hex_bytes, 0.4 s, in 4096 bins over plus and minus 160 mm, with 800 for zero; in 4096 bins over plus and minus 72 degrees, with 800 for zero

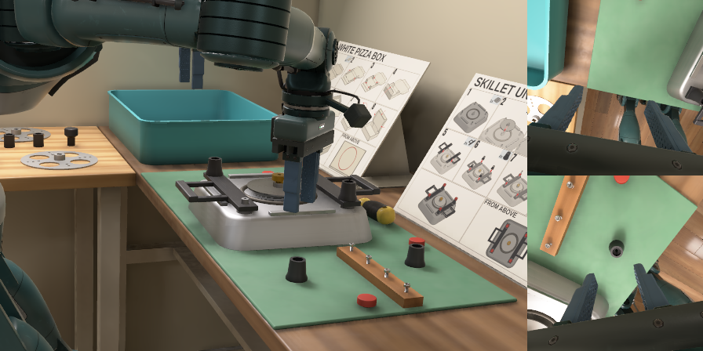R 69 316 1091, 0 100 0, -44 0 -90, 48. L -132 230 1601, 1 100 0, 36 -1 -93, 80. Base. Camera 1241, 1 25 97, 100 -6 0

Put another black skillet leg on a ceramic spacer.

81C826AC18047F78228FD800800800800800800455800800800
